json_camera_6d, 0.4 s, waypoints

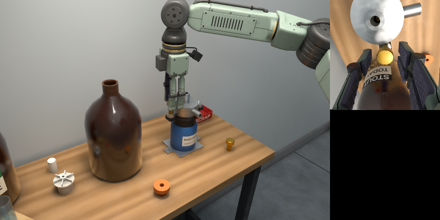R 20 -31 829, -3 86 51, 40 47 -79, 44. Base. Camera 584, 3 -86 -51
{"arm": {"position": [0.020, -0.031, 0.829], "rotation": [0.917, -0.180, 0.355, 0.397, 0.474, -0.786], "gripper": 0.044}, "base": [0.000, 0.000, 0.000]}

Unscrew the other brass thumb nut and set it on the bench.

{"arm": {"position": [0.020, -0.030, 0.830], "rotation": [0.917, -0.180, 0.355, 0.397, 0.474, -0.786], "gripper": 0.000}, "base": [0.000, 0.000, 0.000]}
